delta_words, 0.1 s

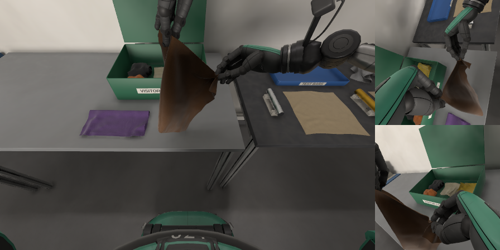R 90 228 332, -82 53 -22, -26 1 97, 0, tips 15 44 122, 21 56 125, 4 54 123, -13 52 122, -28 54 109. L -36 133 320, -21 97 -14, -64 -25 -72, 0, tips 14 -39 126, 20 -50 126, 5 -49 125, -13 -47 122, -27 -48 109. Base. Head 0 46. Camera 474, 0 81 59, 100 0 0

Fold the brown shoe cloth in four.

R left 3 down 3 open 1t501507498i499493498m500500500r500500500l500500500 L right 0t503480493i499511496m500505498r500500500l500500500 B500500500 E500499
